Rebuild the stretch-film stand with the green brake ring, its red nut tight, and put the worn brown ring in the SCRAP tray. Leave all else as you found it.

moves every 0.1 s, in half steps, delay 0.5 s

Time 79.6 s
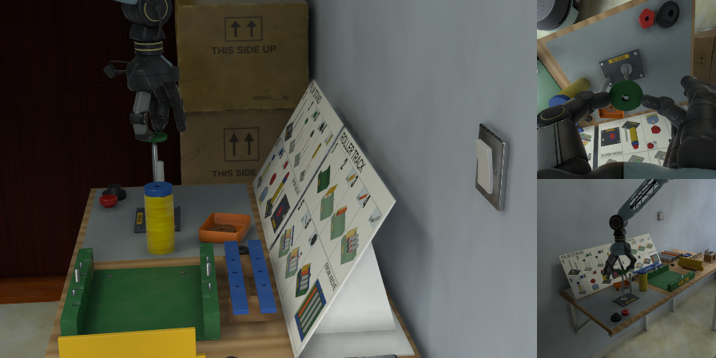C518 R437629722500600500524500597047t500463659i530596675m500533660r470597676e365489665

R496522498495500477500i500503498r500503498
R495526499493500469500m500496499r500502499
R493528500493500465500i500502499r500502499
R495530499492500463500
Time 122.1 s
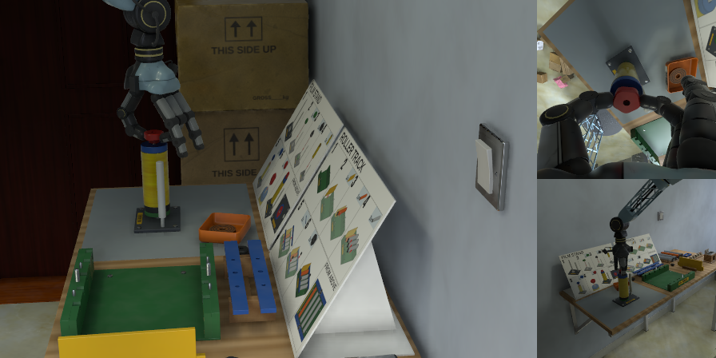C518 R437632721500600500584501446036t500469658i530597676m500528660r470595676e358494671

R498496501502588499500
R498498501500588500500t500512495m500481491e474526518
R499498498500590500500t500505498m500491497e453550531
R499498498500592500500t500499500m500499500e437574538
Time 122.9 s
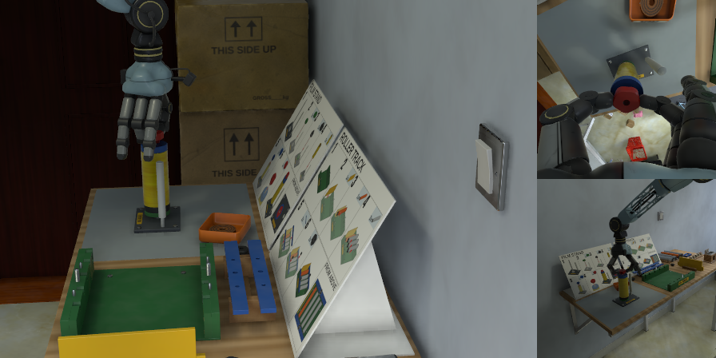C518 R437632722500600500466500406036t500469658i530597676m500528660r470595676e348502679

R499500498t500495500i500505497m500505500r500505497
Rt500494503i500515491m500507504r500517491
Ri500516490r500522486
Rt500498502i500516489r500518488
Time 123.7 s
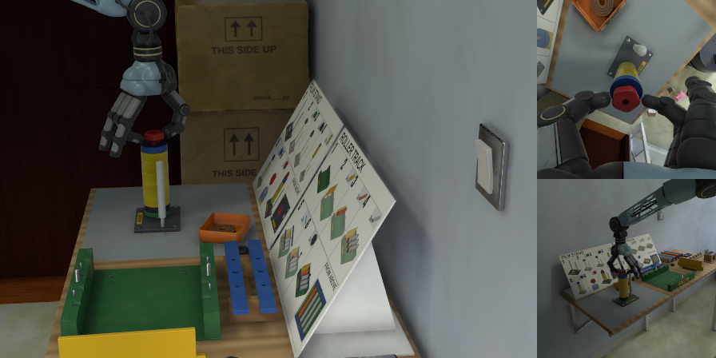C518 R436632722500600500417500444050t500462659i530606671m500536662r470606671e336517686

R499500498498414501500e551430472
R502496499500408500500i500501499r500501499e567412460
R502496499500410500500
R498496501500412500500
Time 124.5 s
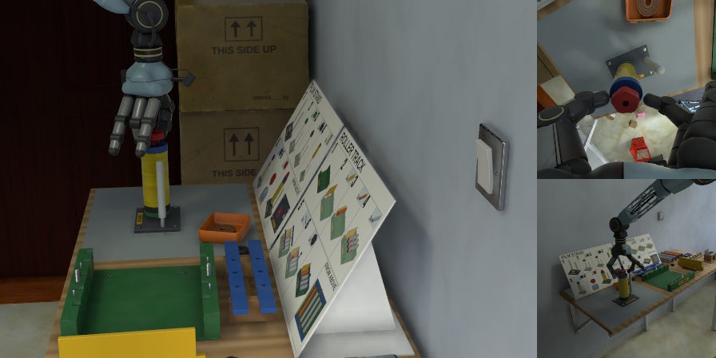C518 R437632721500600500478500402053t500461662i530624657m500538664r470624657e346504680

R499498498500410500500
R499500498498410501500
R502498499498410501500
R500498500500410500500e523488484
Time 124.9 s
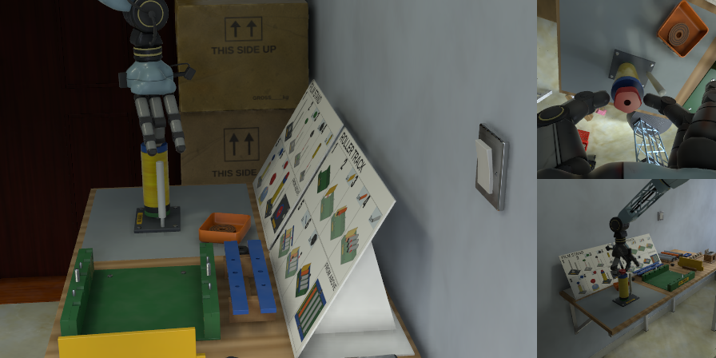C518 R437632722500600500543500410053t500461662i530624657m500538664r470624657e351498676

R501500497500410500500
R499500498500408500500
R502498499500406500500
R499498498500406500500
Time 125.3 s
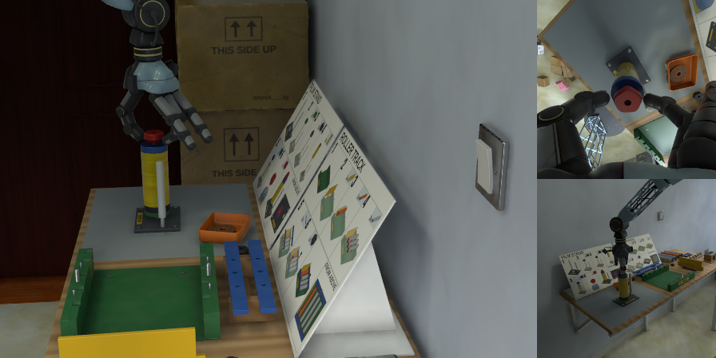C518 R436632722500600500590500457053t500461662i530624657m500538664r470624657e357494672

R499500498498406501500
R500500500498406501500e525496480
R500500500500408500500
R499498498500408500500
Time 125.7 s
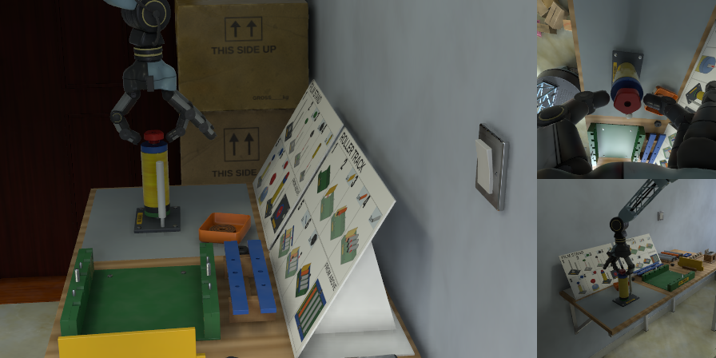C518 R437632722500600500597500525053t500461662i530624657m500538664r470624657e363491668

R499498498500404500500
R502498499500402500500
R502500499498402501500e529502475
R499500498498404501500
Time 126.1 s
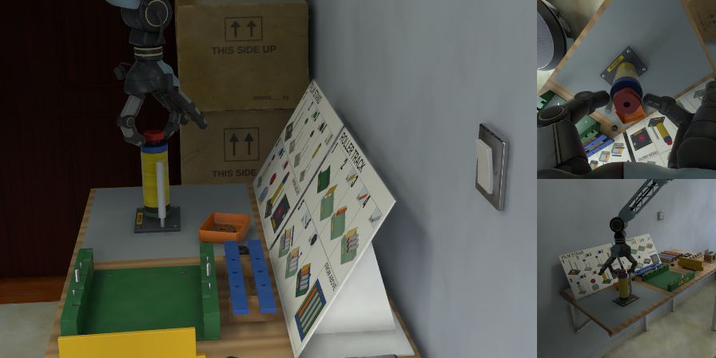C518 R437632722500600500564500577053t500461662i530624657m500538664r470624657e369489663

R497500499501404502500
R502498499501402502500
R502498499500402500500e526504477
R500500500500404500500
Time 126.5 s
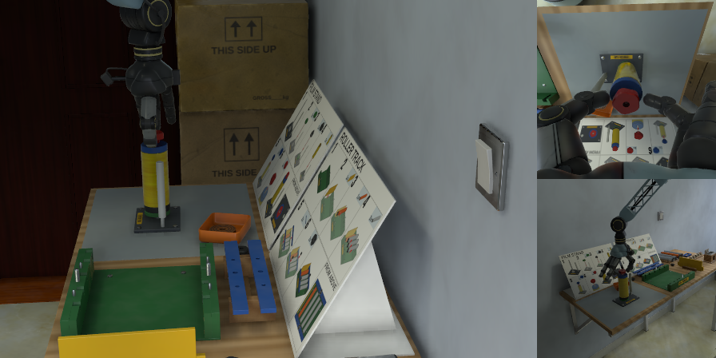C518 R437632722500600500487500599053t500461662i530624657m500538664r470624657e376488657

R497500499500406500500
R501500497500406500500
R500500500500406500500
R498500501500406500500t500501498m500498498
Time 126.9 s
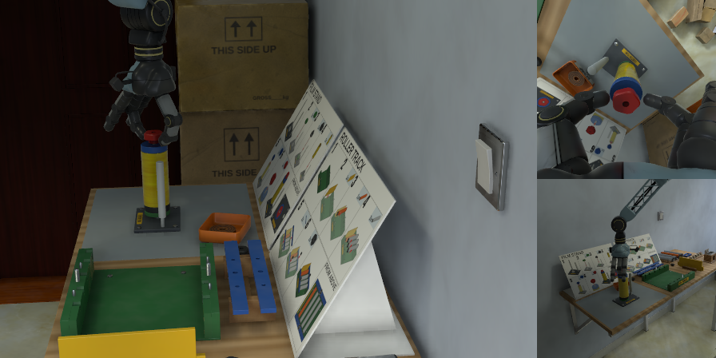C518 R437631722500600500423500564053t500461662i530624657m500538664r470624657e382488651

R499500498500408500500t500505496m500495496
R499500498500408500500m500495496e522510478
R500500500500416500500m500496498
R498500501500438500500m500496500
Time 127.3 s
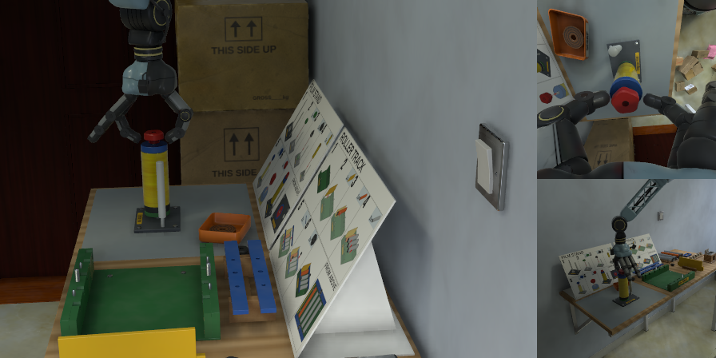C518 R437631722500600500400500497053t500461662i530624657m500538664r470624657e388490646

R499500498500464500500m500495500
R499500498501484502500t500501500m500495500
Rt500497501m500499499
Rt500502500i500498502m500493497r500498502
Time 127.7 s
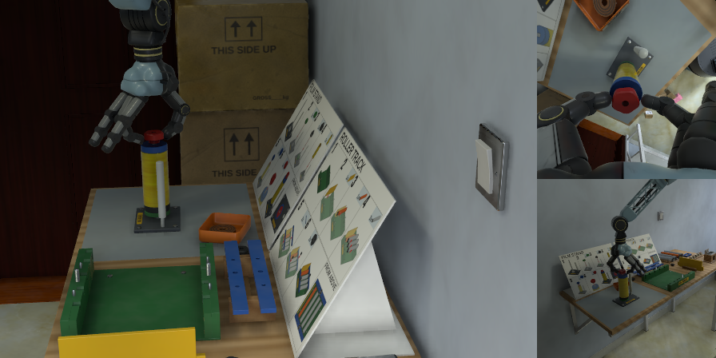C518 R437632722501600500425500433045t500465659i530624657m500533660r470624657e393492640

Rt500508497i500493506m500485493r500493506
R500498500500514500500t500513496m500479490r500493506
R502498499500538500500t500511496i500492506r500492506
R502496499499564498500t500513495i500492506m500478491r500492506
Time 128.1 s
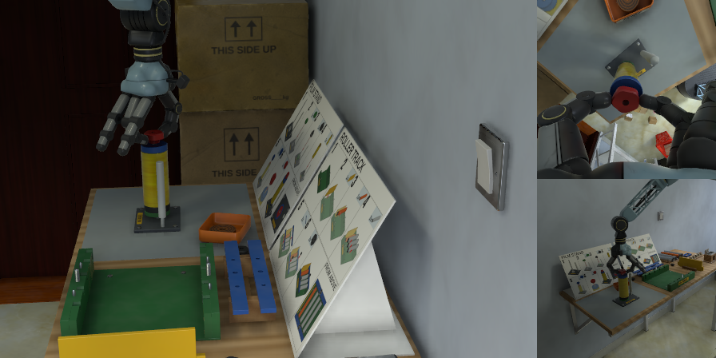C518 R437632722500600500444500417041t500465658i530624657m500529661r470624657e396493638

R502496499500582500500i500492506r500492506
R502498499500592500500i500492505r500492505
R502498499500596500500t500513494i500492505m500478490r500492505e469486530
R501498497500596500500i500492505r500492505
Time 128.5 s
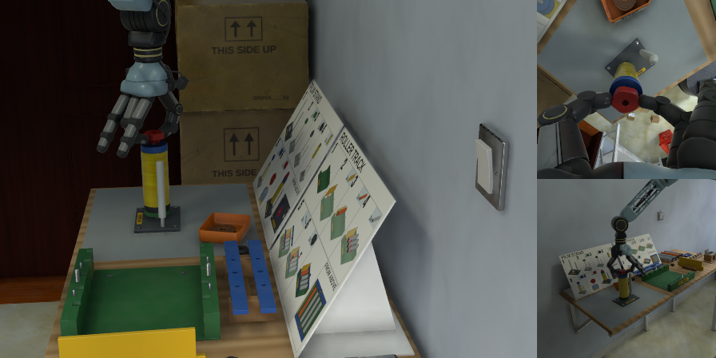C518 R437632722500600500437500422037t500467658i530618662m500527659r470618662e396493638

R500498496500594500500i500492505r500492505
R500498496500594500500
R500498496500596500500
R499498494500598500500
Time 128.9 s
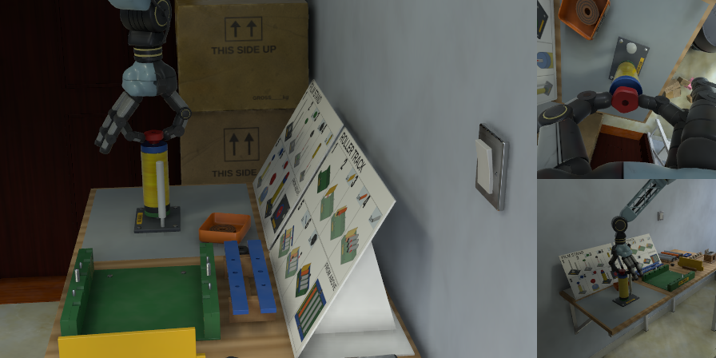C518 R437632722500600500404500473036t500467658i530608669m500527660r470608669e392491642

R497498495500598500500
R497496495500598500500e463494532
R496496493500598500500
R494498494499600498500
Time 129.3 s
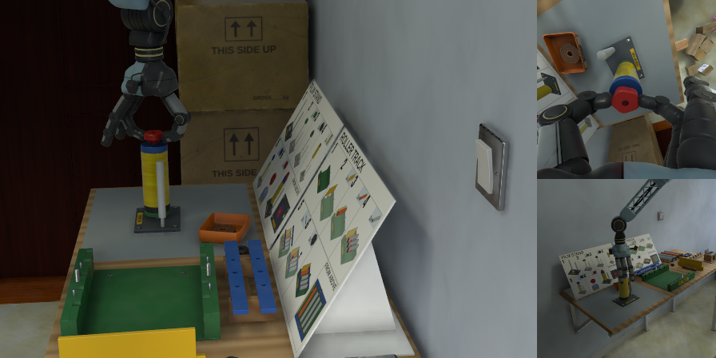C518 R437632722500600500406500534036t500467658i530601674m500527660r470601674e386489648

R494498494499600498500
R492496495500598500500
R493498497500598500500
R493498497500596500500
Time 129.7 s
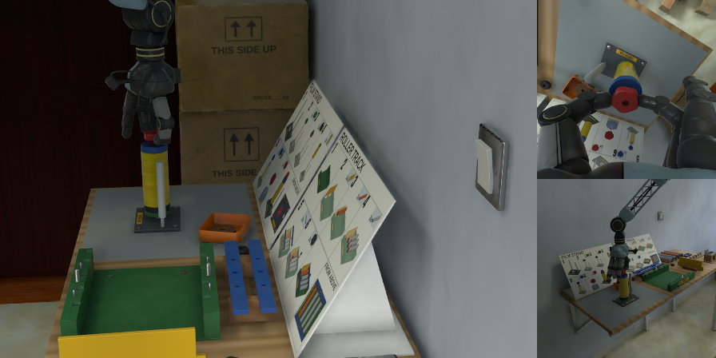C518 R437632722499600500462499592037t500467658i530599675m500527660r470600675e380489654

R492496498500594500500
R492498498500594500500e464506529
R493498500500596500500
R491496501500596500500
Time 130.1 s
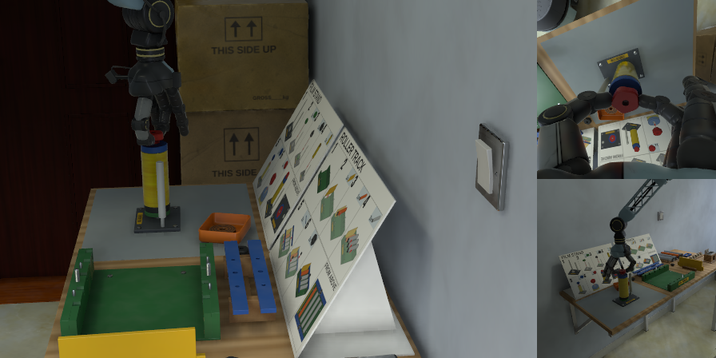C518 R438632722500600500534500594037t500467658i530599675m500527660r470599675e373489659

R492496502500594500500
R492496502500594500500
R492496502500594500500
R493496504500592500500e466516525
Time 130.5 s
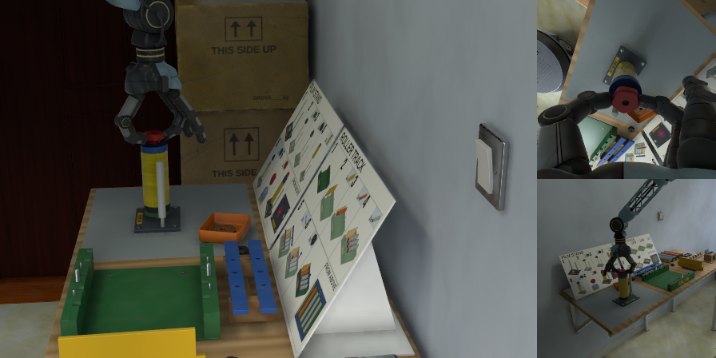C518 R438632722500600500583500556036t500467658i530599675m500527660r470599675e367490664

R495496503500590500500e466518525
R496496505500590500500
R496496505502590499500
R496496505502590499500
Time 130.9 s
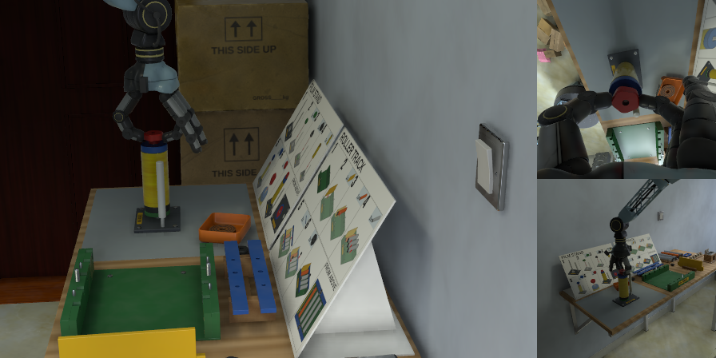C518 R437632721500600500598500479037t500467658i530599675m500527660r470599675e361492669

R496496505500588500500
R498496504501588502500e475522517
R498496504502588499500
R499496503502588499500t500512495m500478489r500499500
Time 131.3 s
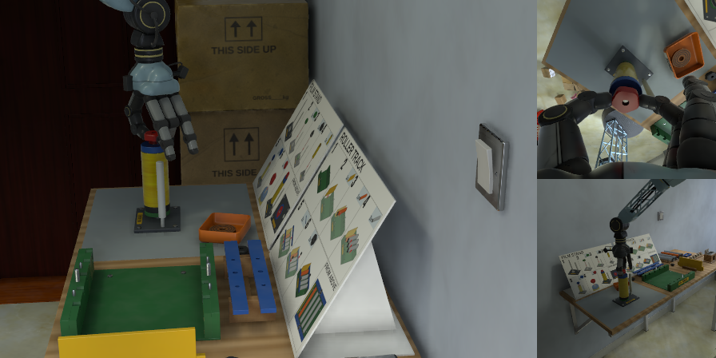C518 R437632721500600500562500422036t500467658i530599675m500527660r470599675e355496674

R499498503500590500500t500506498m500489496e458546528
R500498500500592500500t500500499m500499500r500501500e438578540
R499496503502588499500t500500499m500501500r500501500e436586537
R499498503502568499500t500500499
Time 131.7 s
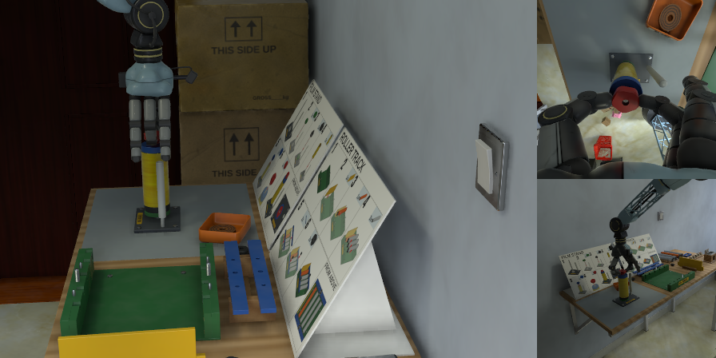C518 R436633721500600500500500400036t500467658i530599675m500527660r470599675e350500677

R500498500500544500500t500499500e485522507
R501500497500522500500t500498500m500501500
Rt500494502i500503498m500505499r500503498
Rt500492506i500514491m500510503r500513492
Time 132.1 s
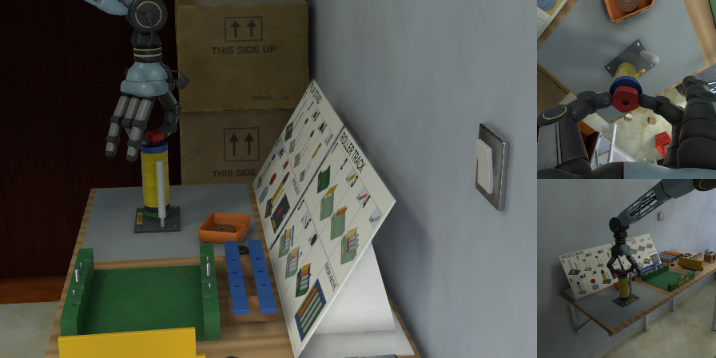C518 R436632722500600499437500422039t500466658i530599675m500528661r470600675e341510683

R499498498t500496504i500515490m500508503r500514491
Rt500500501i500516489m500504503r500514490
Ri500513490m500500501r500512491
Ri500510492r500511491
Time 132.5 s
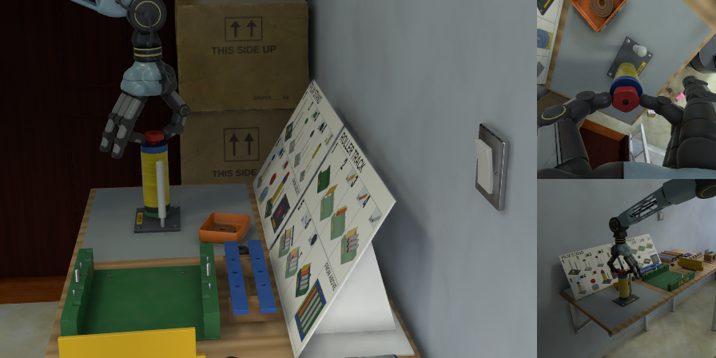C518 R436632722500600500417500444042t500465658i530600675m500530661r470600675e336517686

R499498498
hold
Rr500502498
Ri500501499
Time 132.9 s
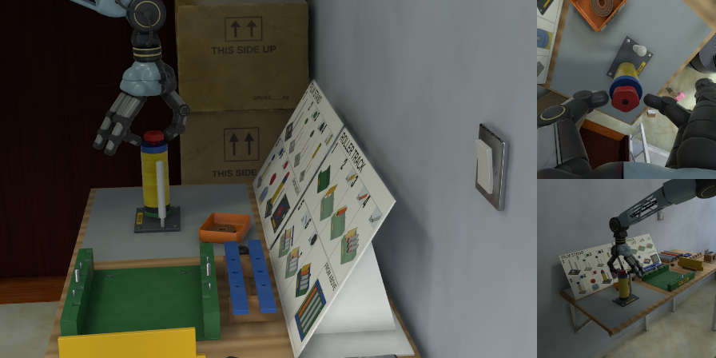C518 R436632722500600500418500443055t500460662i530616664m500538664r470615665e336517686

Rt500499501
R500500500500484500500
R500498500500458500500e503494498
R501498497500432500500e520468490
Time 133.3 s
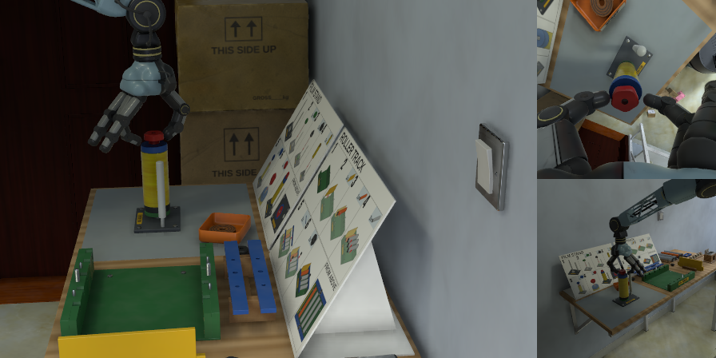C518 R436632722500600500418500443053t500461661i530624658m500537664r470624657e336517686

R500502496500416500500e544434476
R501498497500408500500e565412461
R500496500500408500500e557432463
R499494503500412500500
R498498501500414500500
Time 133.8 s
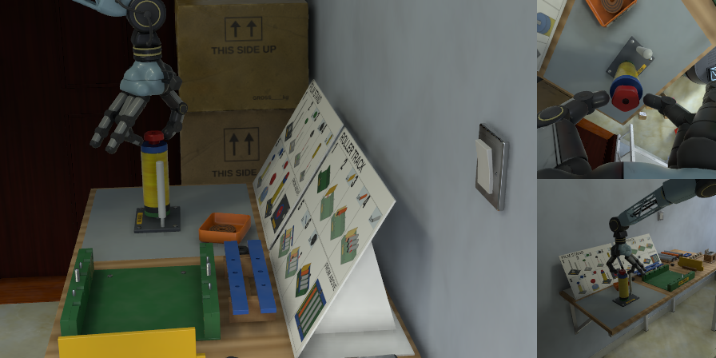C518 R436632722500600500431500427054t500460662i530625657m500537664r470624657e337516685

R500498500500414500500
R501500497499414498500
R499500498500412500500
R500500500498410501500e521488485
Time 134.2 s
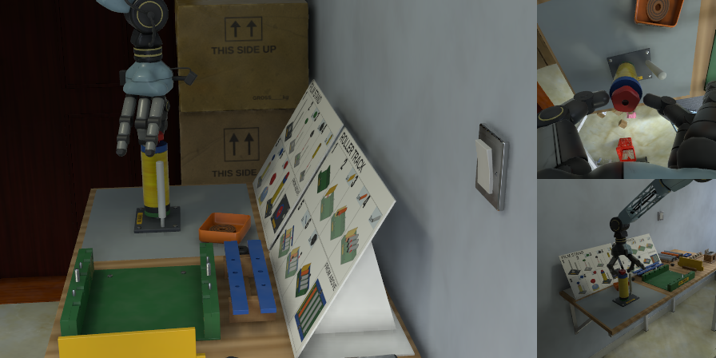C518 R436632721500600500493500400054t500460662i530625657m500537664r470624657e348501679

R502498499498410501500
R499498498500410500500
R499498498500410500500
R499498498500410500500
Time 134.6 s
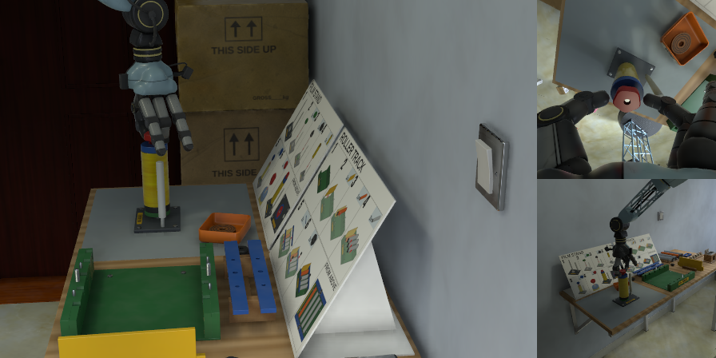C518 R436632722501600500556500417054t500460662i530625657m500537664r470624657e353497675

R500500500500408500500e525488480
R502500499500406500500
R499498498500406500500
R501498497498408501500
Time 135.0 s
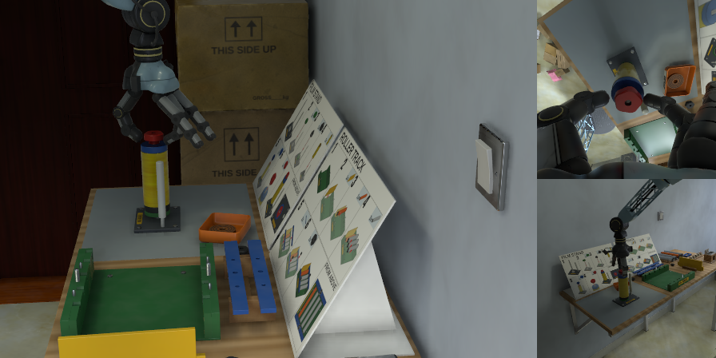C518 R436632722500600500596500471054t500460662i530625657m500537664r470624657e358494671

R499500498498408501500e525496480
R500500500500406500500
R500500500500406500500
R500498500500404500500
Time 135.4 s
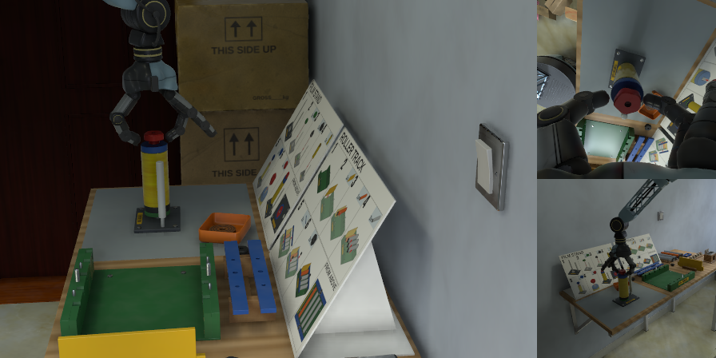C518 R436632722500600500591500540054t500460662i530625657m500537664r470625657e364491667

R501498497498404501500
R499500498498404501500e528498476
R500500500501402502500
R500500500501402502500
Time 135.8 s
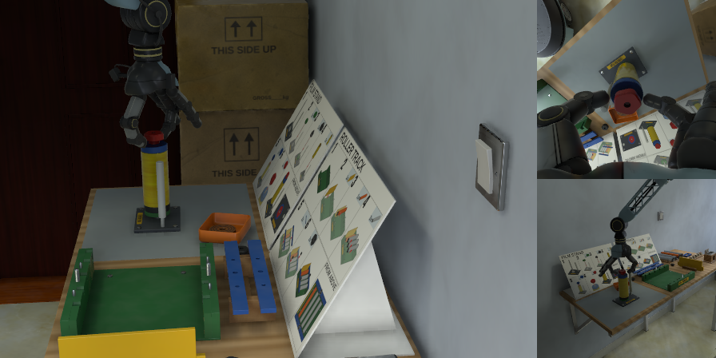C518 R436632722500600500551500586054t500460662i530625657m500537664r470625657e370489662

R501500497500402500500
R499500498500402500500e526504477
R498498501500404500500
R500498500500406500500
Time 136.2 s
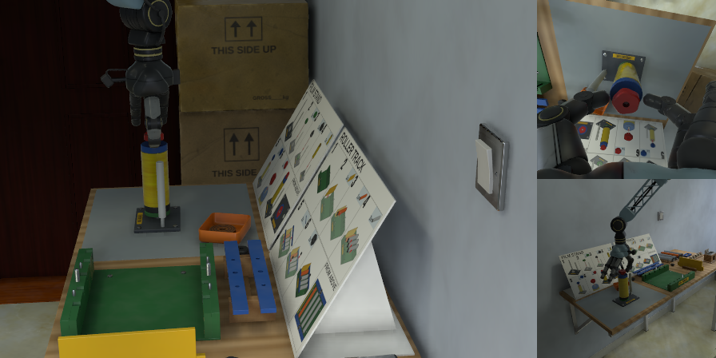C518 R436632722500600499471501596054t500460662i530625657m500537664r470625657e376488656

R499500498500406500500
R501500497500406500500
R500500500500408500500t500502498m500499498
R500500500500408500500t500505496m500495496e523510479
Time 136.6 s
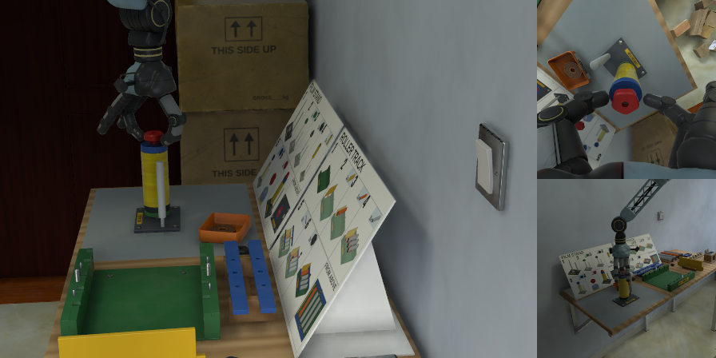C518 R437632722500600500414500551054t500460662i530625657m500537664r470625657e383489651

R499500498500406500500t500505496
R499500498500414500500m500495498
R500500500500436500500m500496500
R500500500500462500500t500497503m500495500
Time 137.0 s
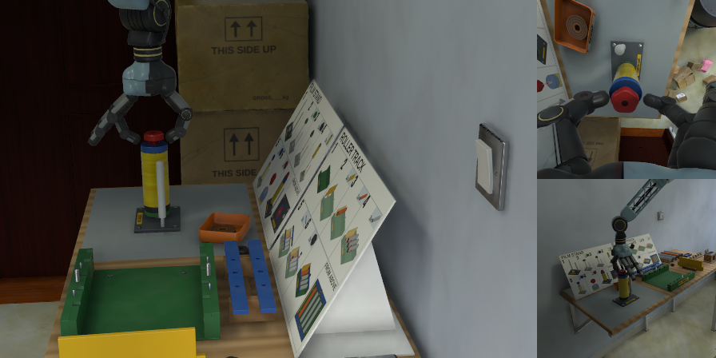C518 R437632722501600500402500481054t500460662i530625657m500537664r470625657e389490645

R497498499500484500500m500495500
R499498498500496500500t500500501m500498499
Rt500507497i500495504m500490495r500495504
Rt500512495i500493506m500483492r500493506
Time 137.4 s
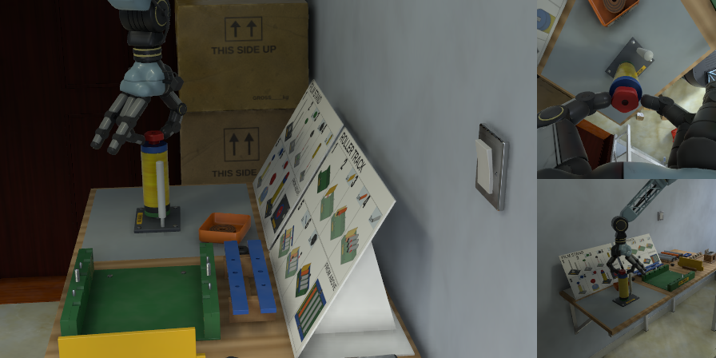C518 R437632722501600500434500425044t500465658i530625657m500532660r470625657e394492640

Rt500513495i500492506m500480490r500492506
R500498500500502500500t500513494i500492506m500478490r500492506
R500498500500522500500t500514494i500492506r500492506
R500498500500548500500i500492505r500492505
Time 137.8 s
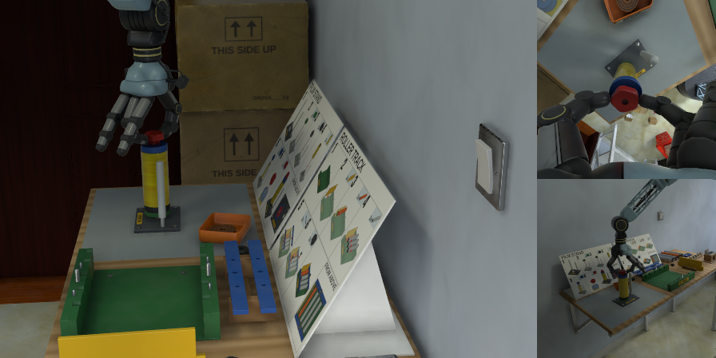C518 R437632722501600500444500417042t500463660i530624657m500529660r470624657e395493638

R500496500500572500500i500492505r500492505
R502496499500588500500i500492505r500492505
R501498497500594500500i500492505r500492504e472486526
R501498497502594499500i500492504r500492504
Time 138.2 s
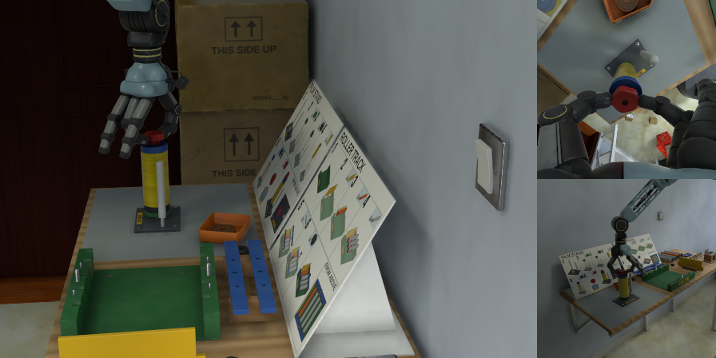C518 R436632722501600500441500419037t500467658i530615664m500527659r470615664e395493638

R501498497500594500500i500491504r500493504
R500496496500594500500
R499498494500594500500i500496502r500495503
R499498494500596500500
